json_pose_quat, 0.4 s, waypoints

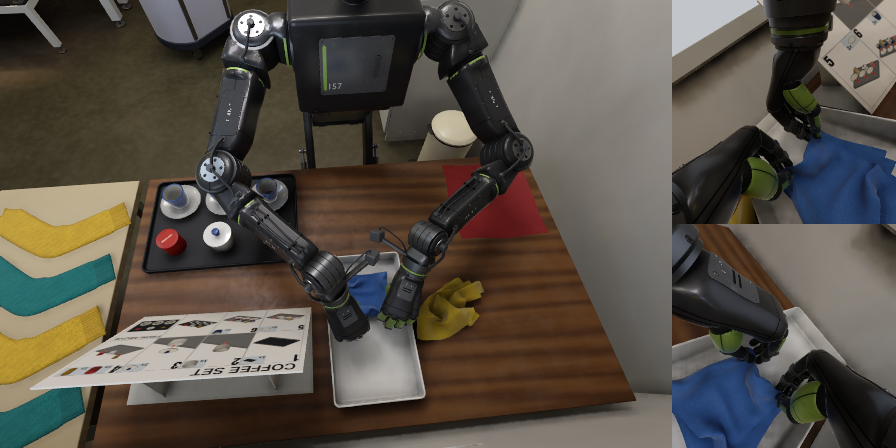R 610 -49 49, -18 2 -98, 89 42 -15, 0, tips 15 43 123, 20 57 125, 4 57 124, -13 53 122, -28 55 109. L 606 26 48, 13 -16 -98, -90 40 -19, 0, tips 16 -43 123, 21 -57 125, 4 -55 124, -13 -51 122, -28 -53 109. Base. Camera 729 -107 802, -44 5 -90, 9 100 1
{"right": {"position": [0.610, -0.049, 0.049], "rotation": [0.082, -0.537, -0.839, 0.039], "gripper": 0.000, "thumb": [0.015, 0.043, 0.123], "index": [0.020, 0.057, 0.125], "middle": [0.004, 0.057, 0.124], "ring": [-0.013, 0.053, 0.122], "little": [-0.028, 0.055, 0.109]}, "left": {"position": [0.606, 0.026, 0.048], "rotation": [0.013, -0.537, 0.837, -0.103], "gripper": 0.000, "thumb": [0.016, -0.043, 0.123], "index": [0.021, -0.057, 0.125], "middle": [0.004, -0.055, 0.124], "ring": [-0.013, -0.051, 0.122], "little": [-0.028, -0.053, 0.109]}, "base": [0.000, 0.000, 0.000]}

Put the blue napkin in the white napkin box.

{"right": {"position": [0.625, -0.049, 0.045], "rotation": [0.078, -0.537, -0.840, 0.033], "thumb": [0.017, 0.058, 0.117], "index": [0.020, 0.047, 0.121], "middle": [0.004, 0.054, 0.123]}, "left": {"position": [0.621, 0.026, 0.044], "rotation": [0.017, -0.536, 0.837, -0.106], "thumb": [0.017, -0.056, 0.117], "index": [0.020, -0.046, 0.121], "middle": [0.004, -0.051, 0.122]}}
